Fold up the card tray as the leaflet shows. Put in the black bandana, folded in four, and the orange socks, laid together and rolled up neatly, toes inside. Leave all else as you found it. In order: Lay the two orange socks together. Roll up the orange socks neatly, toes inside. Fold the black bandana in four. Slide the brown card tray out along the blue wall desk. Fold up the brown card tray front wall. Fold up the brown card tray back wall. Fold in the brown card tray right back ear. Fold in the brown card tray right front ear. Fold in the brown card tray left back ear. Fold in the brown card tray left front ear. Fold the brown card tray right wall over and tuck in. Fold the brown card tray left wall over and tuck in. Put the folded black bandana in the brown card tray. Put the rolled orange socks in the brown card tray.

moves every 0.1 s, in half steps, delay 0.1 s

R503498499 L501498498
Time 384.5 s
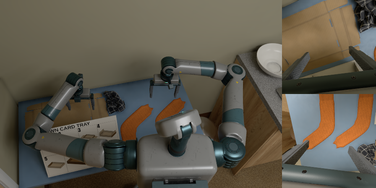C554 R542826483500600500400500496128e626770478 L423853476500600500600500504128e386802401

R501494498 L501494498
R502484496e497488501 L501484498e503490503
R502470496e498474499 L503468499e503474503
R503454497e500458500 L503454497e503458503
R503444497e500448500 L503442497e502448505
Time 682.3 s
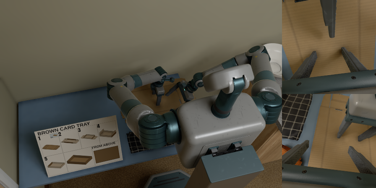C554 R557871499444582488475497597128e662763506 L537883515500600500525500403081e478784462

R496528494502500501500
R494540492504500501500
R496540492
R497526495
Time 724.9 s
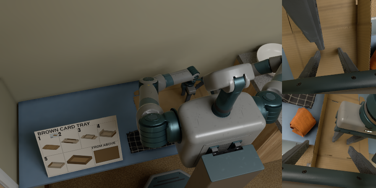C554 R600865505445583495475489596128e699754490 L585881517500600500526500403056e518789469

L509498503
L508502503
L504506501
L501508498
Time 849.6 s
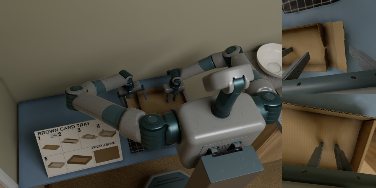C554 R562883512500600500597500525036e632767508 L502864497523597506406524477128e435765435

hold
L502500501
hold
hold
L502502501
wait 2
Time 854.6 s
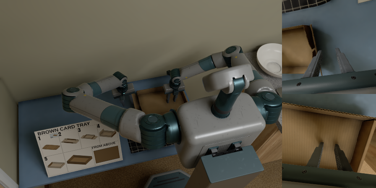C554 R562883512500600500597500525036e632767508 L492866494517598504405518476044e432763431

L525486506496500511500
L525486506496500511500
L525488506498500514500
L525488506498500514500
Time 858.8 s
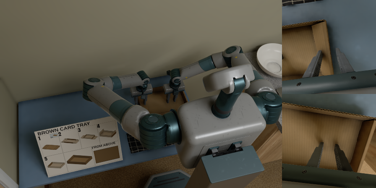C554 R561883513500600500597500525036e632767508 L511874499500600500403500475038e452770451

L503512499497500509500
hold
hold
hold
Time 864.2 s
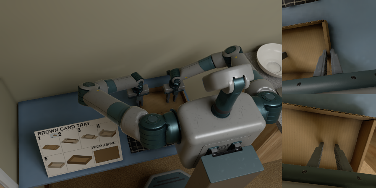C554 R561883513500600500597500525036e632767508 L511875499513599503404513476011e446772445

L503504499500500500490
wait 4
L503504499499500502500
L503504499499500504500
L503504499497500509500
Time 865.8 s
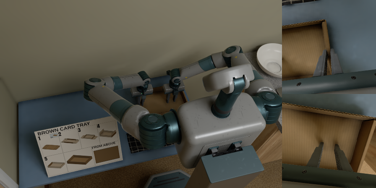C554 R561883513500600500597500525036e632767508 L511875499497600499403497475011e453771452

L501506498495500515500
hold
hold
hold
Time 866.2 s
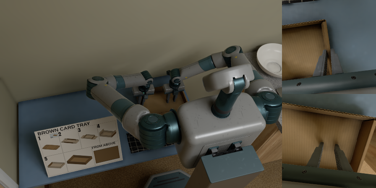C554 R561883513500600500597500525036e632767508 L511875499492600498403492475012e455771454

hold
L501506498499500502500
L501506498500500500500
L501506498501500498500
L501504498499500496500
L501504498500500494500
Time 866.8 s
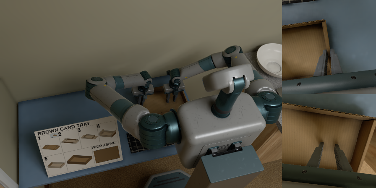C554 R561883513500600500597500525036e632767508 L510875499494600499403494475010e454771453

L503504499500500494500
L503504499500500494500
L503504499502500494500
hold
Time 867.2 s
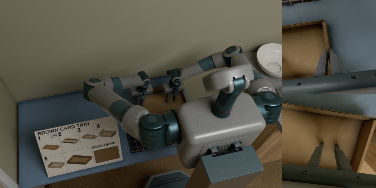C554 R561883513500600500597500525036e632767508 L510875499499600500403499475008e452771451

hold
L503504499501500498500
hold
hold
L503504499500500500504
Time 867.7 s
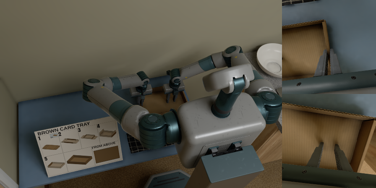C554 R561883513500600500597500525036e632767508 L510875499500600500403500475008e451771451

L503506499
L503510499
L503512499
L503516499
L503518499
L503520499e507506504
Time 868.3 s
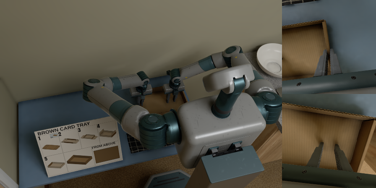C554 R561883513500600501597500525036e631767508 L510875499500600500403500475009e451771451

L503522499500500500504
L503524499
L501526498500500500504
L501528498
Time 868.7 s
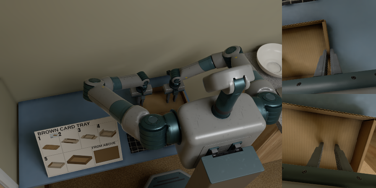C554 R561883513500600501597500525036e631768508 L510876499499600500403499475009e452771451

hold
hold
L501526498498500499504
hold
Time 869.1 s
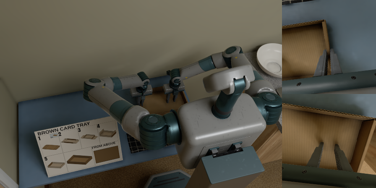C554 R561883513500600501597500525036e631768508 L510876499499600500403499475010e452771452

hold
L501518498
L501512498
L501506498
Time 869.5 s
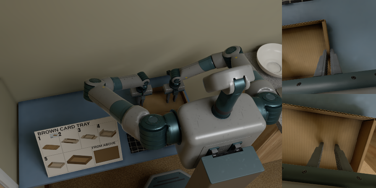C554 R561883513500600501597500525036e631768508 L510877499499600500403499475009e452771452

L503502499
L503500499
hold
hold
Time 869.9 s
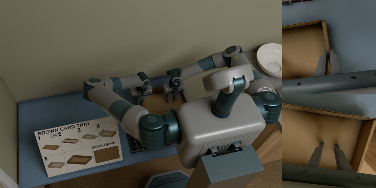C554 R561883513500600500597500525036e632767508 L510877499499600500403499475009e452771451

L503498499500500500531
hold
L503496499
L502494501
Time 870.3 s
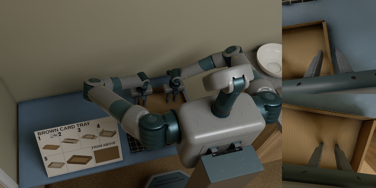C554 R561883513500600500597500525036e632767508 L510876499500600500403500475040e452771451

hold
hold
hold
R506516496 L500494500
R506506496 L499490502
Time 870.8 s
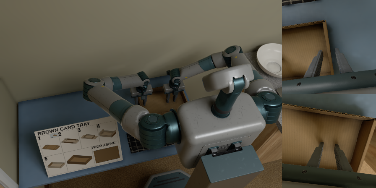C554 R561883513500600500597500525036e632767508 L511876499499600500403499475040e452771451

R508490496 L499482502
R508472496 L502476501
R508452496 L503468499
R506438494500500500500 L501466496
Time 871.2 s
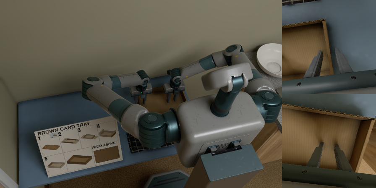C554 R562879513500600500597500524036e634765509 L510872500500600500403500475040e450769451

R506440494500496500500 L500466494498502499500
R508444494499492497500 L497468495
R507452492498482499500 L496468492496500499500
R509458484498472499500e506464508 L494470485494500498500
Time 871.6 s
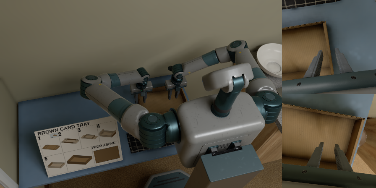C554 R563870512500600500596500527036e636760511 L510867499500600499403500476040e449766451

R514464477500464500500 L494472479494498498500
R516466471500462500500 L494474475494500498500
R518470464500460500500 L492478472
R518472459500462500500 L490480472496500499500
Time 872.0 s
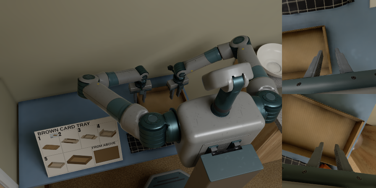C554 R565864508500600500589500547036e638754512 L509862496501600496403500476040e446763450

R518476458500464500500 L490484472496498499500
R518480459500468500500 L492486474496498499500
R518484466498472499500 L493490477496500501500
R513488473498478499500 L496492482
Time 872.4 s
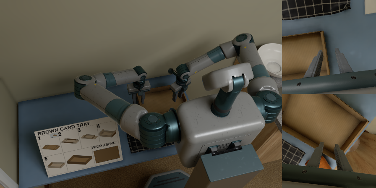C554 R568859501500600500575500566036e641749513 L507859491502600494403500475040e443761447

R508492482 L499496489498500499500
R506496489500494500500 L500498494
R502498494
hold
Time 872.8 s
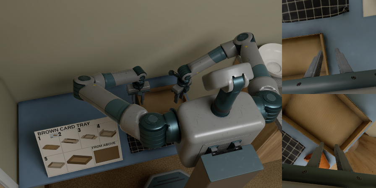C554 R569859499500600500571500570036e642749513 L507859490502600493403500475040e442761446

hold
hold
hold
L501498496
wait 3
R503498492500494500528 L502498494498500499524
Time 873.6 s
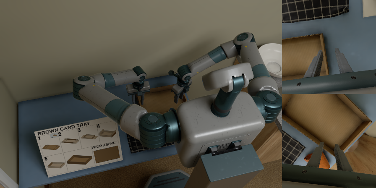C554 R569859499500600500571500570036e642749513 L507859490502600493403500475040e442761446

R505496485500486500500 L503498491
R508494477500478500500e493490502 L505498485496500501500
R508492471503472499500 L507498479496500501500
R509492465503466499500 L508498475494500500500
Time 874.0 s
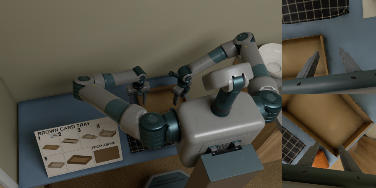C554 R570858496500600500565500576064e641747513 L507859488502600491403500475064e442761446

R509492459503462499500 L507498473492500497500
R509492459502458501500 L508498471492500497500
R509492459500458500500 L509498472492500497500
R509494459501458498500 L511498472492500497500
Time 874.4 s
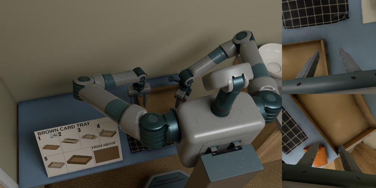C554 R571857491500600502549498587064e640746513 L508859484503599488403500475064e442762445

R507494458501458498500e478484503 L511498472492500497500
R506494458503458499500 L511498472492500499500
R505494460502458501500 L509498472492500499500
R505494460502458501500 L511498472492500499500
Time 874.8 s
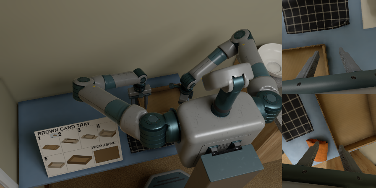C554 R572856484500600503525497597064e637744514 L510859480505598483403500475064e442762445

R507496460501458498500 L511498472492500497500e503500503
R505496460501458498500e485508499 L511498472494500498500
R504498461501460498500e498518499 L511498474496500499500
R504498461502460501500e495522496 L511500474
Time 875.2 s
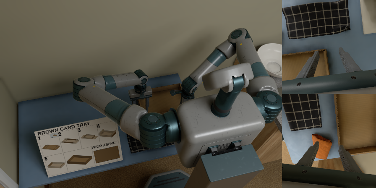C554 R573855477500600504499496600064e633743514 L511859475506598479403500475064e442763445

R504498463502458501500 L513500475
R502498463502458501500 L514502475
R502498463503458499500 L514502475
R502498463503460499500e476510496 L514502475
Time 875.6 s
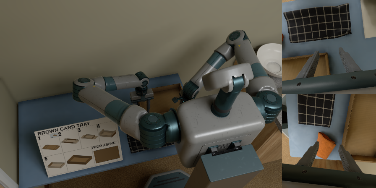C554 R573855471499600505475495597064e632746513 L513859471506597478403500475064e441763445

R500498462503458497500e482522496 L516504476
R496500461503458497500 L516504478
R494502460506458496500 L518504478500502500500
R490502459506460496500 L515504480
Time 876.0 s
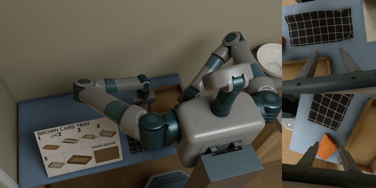C554 R573855465499600506451494587064e627749513 L516860467506597478403500475064e442765444

R485502457506460496500 L516504478
R479502455505460497500 L516504478
R477504455507458498500 L518504478
R475506454506458496500e418504481 L517506480
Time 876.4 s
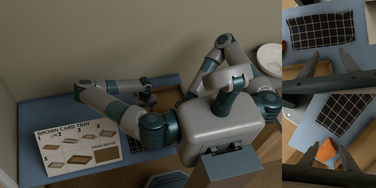C554 R570856458499600510431493572064e616750511 L518861464506597478403500476064e443766444

R473506455506458496500e415500478 L519506481
R470506456506460496500e417498477 L517508480
R468506458507460498500 L517508480
R467508460507460498500e435516472 L517508480
